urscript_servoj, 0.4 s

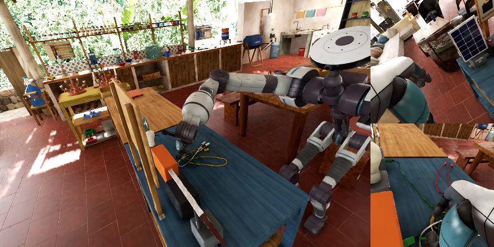R joints 140 31 -115 73 -93 107 -5, 874 -320 65, 25 -13 -96, -66 -75 -7, 18, tips 24 31 134, 25 86 135, 9 54 93. L joints 117 59 -32 113 74 -112 39, 657 356 381, 0 0 -100, -100 0 0, 119, tips 21 14 152, 30 -130 154, 6 -130 154. Torso joints 277. Base. Camera 1156 395 676, -37 -79 -48, -87 48 -11
servoj([2.4460, 0.5372, -2.0086, 1.2803, -1.6147, 1.8756, -0.0925]) # right
rq_move(216) # right
set_thumb([0.024, 0.031, 0.134]) # right
set_index([0.025, 0.086, 0.135]) # right
set_middle([0.009, 0.054, 0.093]) # right
servoj([2.0405, 1.0249, -0.5587, 1.9689, 1.2989, -1.9623, 0.6854]) # left
rq_move(0) # left
set_thumb([0.021, 0.014, 0.152]) # left
set_index([0.030, -0.130, 0.154]) # left
set_middle([0.006, -0.130, 0.154]) # left
set_torso([0.277])
set_base([0.000, 0.000, 0.0000])

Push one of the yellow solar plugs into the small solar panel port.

servoj([2.4768, 0.5048, -2.0882, 1.1317, -1.2177, 1.9682, 0.3678]) # right
rq_move(217) # right
set_thumb([0.024, 0.031, 0.133]) # right
set_index([0.025, 0.085, 0.135]) # right
set_middle([0.009, 0.054, 0.092]) # right
set_base([0.000, 0.000, 0.0002])
